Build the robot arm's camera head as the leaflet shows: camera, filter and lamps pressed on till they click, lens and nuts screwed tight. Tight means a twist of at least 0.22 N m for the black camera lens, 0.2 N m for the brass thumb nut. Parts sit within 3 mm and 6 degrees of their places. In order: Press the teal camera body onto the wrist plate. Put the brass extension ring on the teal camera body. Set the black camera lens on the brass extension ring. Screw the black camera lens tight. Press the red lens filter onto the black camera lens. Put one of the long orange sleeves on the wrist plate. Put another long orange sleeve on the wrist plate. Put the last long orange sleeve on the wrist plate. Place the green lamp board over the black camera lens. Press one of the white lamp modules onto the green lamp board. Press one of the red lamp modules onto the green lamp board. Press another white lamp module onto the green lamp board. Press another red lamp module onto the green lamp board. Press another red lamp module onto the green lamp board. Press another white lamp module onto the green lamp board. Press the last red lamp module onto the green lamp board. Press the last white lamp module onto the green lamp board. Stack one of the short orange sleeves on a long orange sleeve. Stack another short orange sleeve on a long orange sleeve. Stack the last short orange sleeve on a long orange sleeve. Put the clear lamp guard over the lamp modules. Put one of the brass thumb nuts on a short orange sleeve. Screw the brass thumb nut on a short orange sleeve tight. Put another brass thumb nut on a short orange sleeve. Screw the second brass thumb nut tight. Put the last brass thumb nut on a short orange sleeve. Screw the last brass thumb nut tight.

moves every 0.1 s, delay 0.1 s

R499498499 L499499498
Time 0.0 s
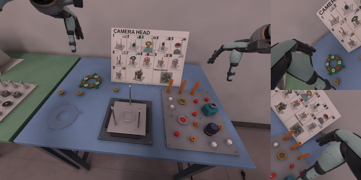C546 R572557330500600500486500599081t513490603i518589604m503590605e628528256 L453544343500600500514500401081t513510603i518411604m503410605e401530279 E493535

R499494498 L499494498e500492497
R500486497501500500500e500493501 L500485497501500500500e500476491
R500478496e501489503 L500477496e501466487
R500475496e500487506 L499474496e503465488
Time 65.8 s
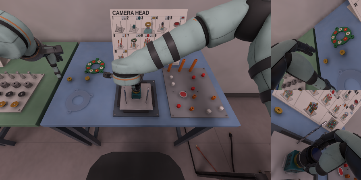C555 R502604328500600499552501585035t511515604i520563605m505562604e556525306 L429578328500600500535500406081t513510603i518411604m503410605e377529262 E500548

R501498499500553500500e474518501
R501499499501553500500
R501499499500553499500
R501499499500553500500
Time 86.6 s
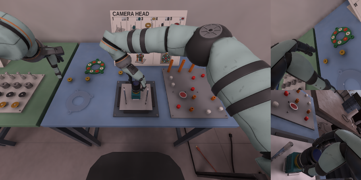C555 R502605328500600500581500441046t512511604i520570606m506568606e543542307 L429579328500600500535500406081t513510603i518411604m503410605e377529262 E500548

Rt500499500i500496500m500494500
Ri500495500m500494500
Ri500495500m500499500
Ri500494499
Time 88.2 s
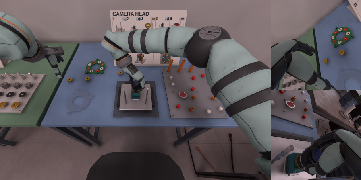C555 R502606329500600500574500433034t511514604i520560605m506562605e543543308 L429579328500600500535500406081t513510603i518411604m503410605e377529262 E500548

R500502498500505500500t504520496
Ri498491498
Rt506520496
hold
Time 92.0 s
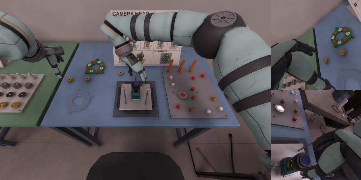C555 R502594328499600500574501433055t512506604i520573605m506573605e544536307 L429579328500600500535500406081t513510603i518411604m503410605e376529262 E500548

R501498499501452500500e497484496
R501498499501452500500
R502499499500452500500
R502498499500452500500
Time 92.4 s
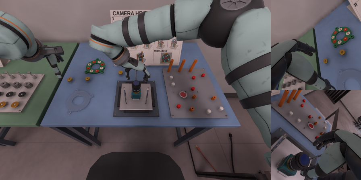C555 R502594328500600500600500501055t512506604i520573605m506573605e543527305 L430579328500600500535500406081t513510603i518411604m503410605e377529262 E500548

R501498499500452500500
R501498498500453500500e524490500
R502497498500456501500
R506492499500471501500
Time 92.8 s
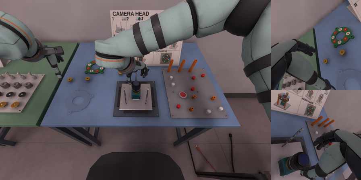C555 R502594328500600499574500568055t512506604i520573605m506573605e551521304 L429579328500600500535500406081t513510603i518411604m503410605e377529262 E500548

R513488500500487500500t500501500i500499500m500499500
R527491500500489500500
R540498500500485500500
R546506500500483500500
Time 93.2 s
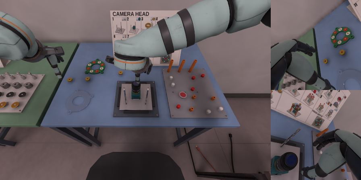C555 R511591329500600500552500585054t512506604i520572605m506573605e564517303 L429579328500600500535500406081t513510603i518411604m503410605e377529262 E500548

R546512500499483500500e555511491
R543518500499483500500e553516489
R540522501500482500500e547517486
R539524501500482500500e546516482
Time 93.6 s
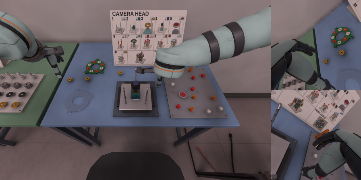C555 R529598329500600499527501596053t512506604i520572605m506572605e587520299 L429579328500600500535500406081t513510603i518411604m503410605e376529262 E500548

R539525500500483500500
R539526500500482500500
R539526500500482500500
R539525500500483500500
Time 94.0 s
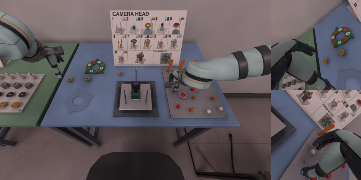C555 R546610330501600499499501600053t512506604i520572605m506572605e607527290 L429579328500600500535500406081t513510603i518411604m503410605e376529262 E500548

R538524500500483500500
R531520499500486501500
R522514499501490501500
R512507499501494500500
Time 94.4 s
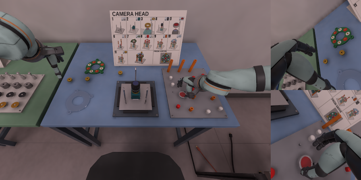C555 R561620330500600499476501597053t512506604i520572605m506572605e619533278 L429579328500600500535500406081t513510603i518411604m503410605e376529262 E500548

hold
hold
hold
hold
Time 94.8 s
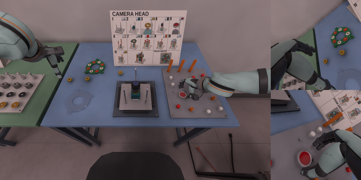C555 R563621331501600500473500596053t512506604i520572605m506572605e621534276 L429579328500600500535500406081t513510603i518411604m503410605e376529262 E500548

hold
R498499500
hold
hold
R500498499
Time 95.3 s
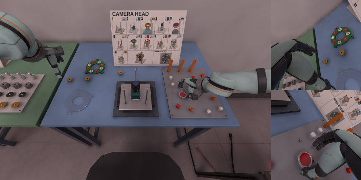C555 R562621331500600500473500596053t512506604i520572605m506572605e621534277 L429579328500600500535500406081t513510603i518411604m503410605e376529262 E500548

hold
R500499499
R501505498
R501512498500501500500
R500513499
R500510499
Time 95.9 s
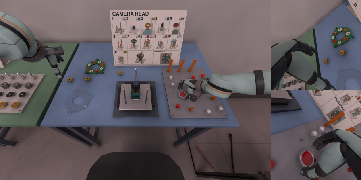C555 R563624331500600500473500596053t512506604i520572605m506572605e621536277 L429579328500600500535500406081t513510603i518411604m503410605e376529262 E500548

R500505499
hold
R500499498
Rt500504500i500496500m500497500
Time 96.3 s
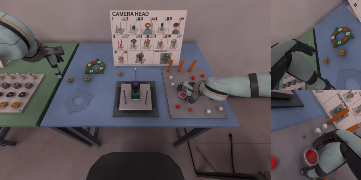C555 R562627331500600500473500596053t512506604i520572605m506572605e620538278 L429579328500600500535500406081t513510603i518411604m503410605e376529262 E500548

Rt500506500i500494500m500495500
Rm500495500
Rt500505500i500495500m500495500
Rt500504500i500495500m500495500
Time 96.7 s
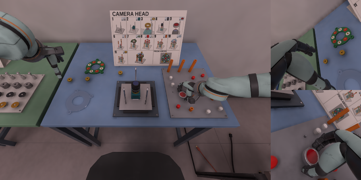C555 R562627330500600500473500596044t512511604i520567605m506568605e620538278 L429579328500600500535500406081t513510603i518411604m503410605e376529262 E500548

Rt500504500i500495500m500495500
Rt500504500i500496500m500495500
Rt500504500i500496500m500495500
Rt501500500i500501500m500499500
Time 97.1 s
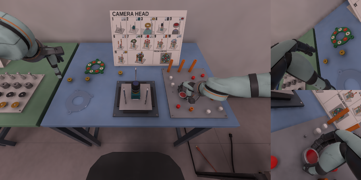C555 R562627330500600500473500596036t512514604i520562605m505563605e620538278 L429579328500600500535500406081t513510603i518411604m503410605e376529262 E500548

Rt501504500i500499500m500498499
Rt501509499i499497500m500497499
Rt500511498i499495499m500495498
hold
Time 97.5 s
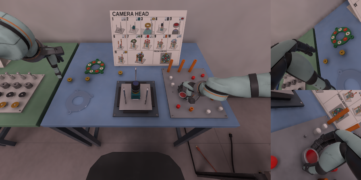C555 R562627330500600500473500596034t513515604i520562605m505562605e620538278 L429579328500600500535500406081t513510603i518411604m503410605e376529262 E500548

Rt500511498i500494499m500493498
hold
Rm500494499
hold
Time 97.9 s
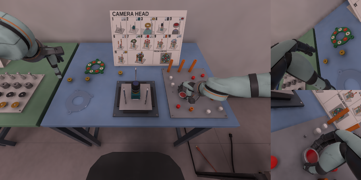C555 R562627330500600500473500596033t513516604i520561605m506561605e620538278 L429579328500600500535500406081t513510603i518411604m503410605e376529262 E500548

R500497499
R500490499
R499480499
R493469499e497480497
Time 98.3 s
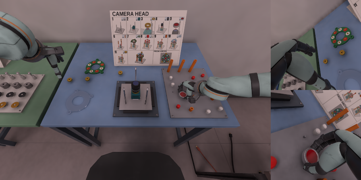C555 R563626330500600500474500596033t513516604i521561605m506562605e621537278 L429579328500600500535500406081t513510603i518411604m503410605e376529262 E500548

R485462499e495476499
R472462499e488479508
R461466498e481483517
R457468498e478483520
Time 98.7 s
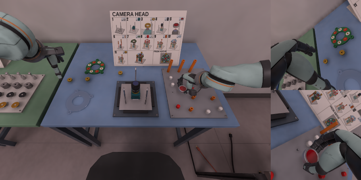C555 R556611330500600500474500596033t512516604i521561605m506562605e618529278 L429579328500600500535500406081t513510603i518411604m503410605e376529263 E500548

R457469498e475481520
R456471497e470481521
R454474497
R452481497500500501500
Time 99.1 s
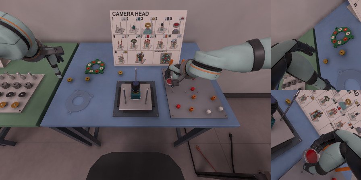C555 R537598329501600500474500596033t512516604i521561605m506562605e606520286 L429579328500600500535500406081t513510603i518411604m503410605e376529262 E500548

R450489497
R449499497
R451505497
R460507498
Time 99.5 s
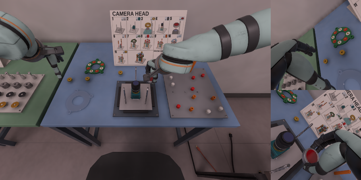C555 R515594328500600499474501597033t512516604i521561605m506562605e588517297 L429579328500600500535500406081t513510603i518411604m503410605e376529262 E500548

R472506498
R486503498
hold
hold
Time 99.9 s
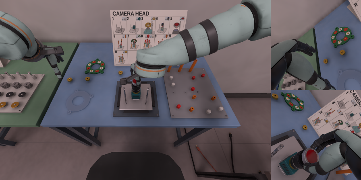C555 R501596328500600499474501596033t512516604i521561605m506562605e575519302 L429579328500600500535500406081t513510603i518411604m503410605e377529262 E500548

hold
hold
hold
hold
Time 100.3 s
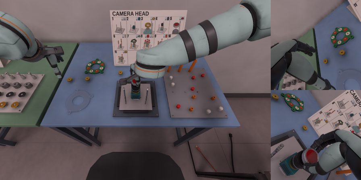C555 R501597328500600500474500596033t512516604i521561605m506562605e575519302 L429579328500600500535500406081t513510603i518411604m503410605e376529262 E500548

R502499499
hold
R502498499
hold
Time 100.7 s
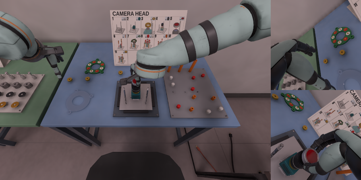C555 R502597328500600500474500596033t512516604i521561605m506562605e575519302 L429579328500600500535500406081t513510603i518411604m503410605e376529262 E500548

hold
R500501500
R499504501500500499500
R500505501
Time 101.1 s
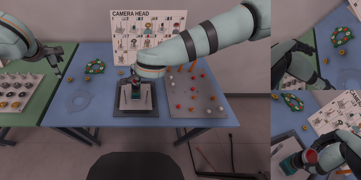C555 R501597328500600500474500596033t512516604i521561605m506562605e575520302 L429579328500600500535500406081t513510603i518411604m503410605e376529262 E500548

R501504500
R501502499
hold
Rt502511498i499495499
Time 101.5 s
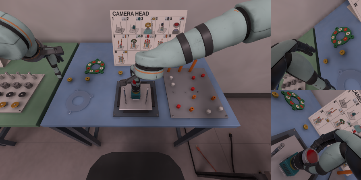C555 R501599329501600500474501596033t512516604i521561605m506561605e574521303 L429579328500600500535500406081t513510603i518411604m503410605e377529262 E500548

R501499499
hold
hold
R501500499t501517496i499492498m499492497
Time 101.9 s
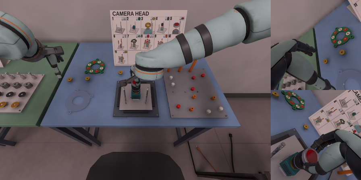C555 R501599328501600500474501596033t513516604i520561605m506561605e574521303 L429579328500600500535500406081t513510603i518411604m503410605e376529262 E500548

R501502499t501522495i498490498m499489497
R501503499
R501504499t501522494i499489498
Rt502523494
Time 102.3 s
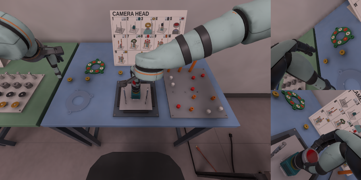C555 R501600329501600500474500596032t513516604i520560605m505560605e574522304 L429579328500600500535500406081t513510603i518411604m503410605e376529262 E500548

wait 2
Rt501517497i499492499m500492498
Rt500506499i499498499m500497499
R502503499t500499500i500501500m500501500
Rt500499500i500502500
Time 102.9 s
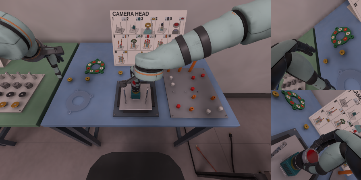C555 R501600329501600500474500596033t513515604i520560605m505561605e574522304 L429579328500600500535500406081t513510603i518411604m503410605e376529263 E500548

Rt500499500i500502500m500502500
R501500499t500498500i500502500m500503500
Rt500495500i500506500m500506500
Rt500493500i500507500m500507500
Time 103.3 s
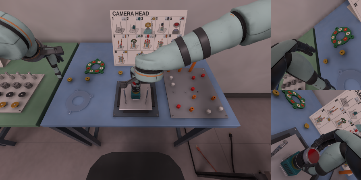C555 R501601328501600500474501596038t513513604i520563605m505564605e574522304 L429579328500600500535500406081t513510603i518411604m503410605e376529262 E500548

Rt500496500i500506500
Rm501503500
hold
hold
hold
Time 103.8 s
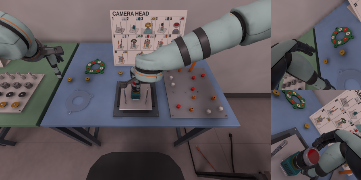C555 R501601328501600500474501596049t513508604i520570605m506570605e574522304 L429579328500600500535500406081t513510603i518411604m503410605e376529262 E500548

hold
R501486499
R503473500
R510464507501501500500
R519462515501502500500t500504500i500497500m500497500
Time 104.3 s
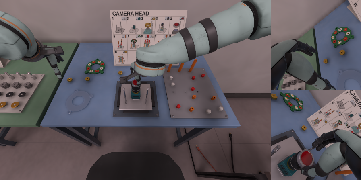C555 R502594329501600500474500597049t513508604i520570605m506570605e575519302 L429579328500600500535500406081t513510603i518411604m503410605e377529262 E500548

R529472524500504501500t500506500i500495500m500495500
R537484532500505501500m500495500
R540496535500506500500t500505500i500495500m500495500
R540505535500506500500t500504500i500495500m500495500
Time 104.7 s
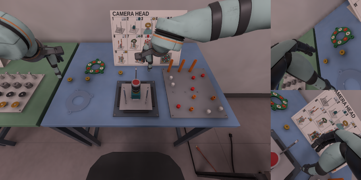C555 R515584342500600500480500598040t513513604i520565605m506565605e586514297 L429579328500600500535500406081t513510603i518411604m503410605e376529262 E500548

R538512533501505500500t500504500
R537517532501505500500t500501500i499499500m500499500
R538519532501506500500t500506499i499497499m500497499
R537520532501506500500t500501500i500499500m500499500
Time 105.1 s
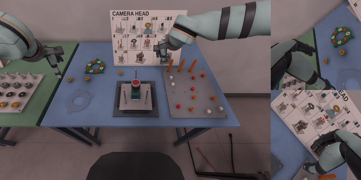C555 R532590357500600500488500599032t513516604i520561605m506561605e594520295 L429579328500600500535500406081t513510603i518411604m503410605e376529262 E500548

R537520532501506499500t500504500i500498500m500498500
R536519531501505499500t500499501i500501501m500501501
R530515525500504500500t500499500m500501500
R522511518501503500500i500501500
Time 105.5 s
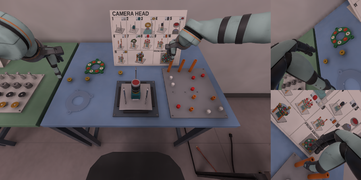C555 R547599371500600500496500600029t513519605i520560605m506560605e597528297 L429579328500600500535500406081t513510603i518411604m503410605e376529262 E500548

R511505509501502500500
hold
R500499499
hold
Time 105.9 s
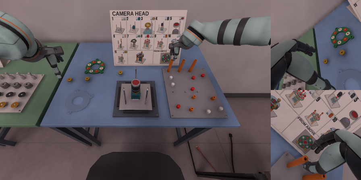C555 R551602375500600500498500600030t513518604i520561605m506561605e597531297 L429579328500600500535500406081t513510603i518411604m503410605e376529262 E500548

R500500499
R499507498
R499514498500501500500
R499516498
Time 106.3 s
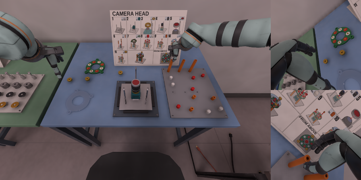C555 R551604375500600500499500600030t513518604i520561605m506561605e597532298 L429579328500600500535500406081t513510603i518411604m503410605e376529262 E500548

R500513498
R500507499
hold
hold
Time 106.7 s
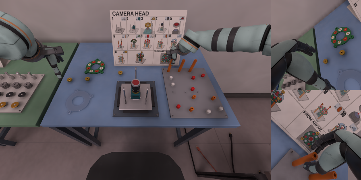C555 R551609375500600500499500600030t513518604i520561605m506561605e596536299 L429579328500600500535500406081t513510603i518411604m503410605e376529262 E500548

Rt500503500i500498500m500498500
Rt500505500i500495500m500495500
hold
Rt500504500i500495500m500495500
Rt500504500i500495500m500495500
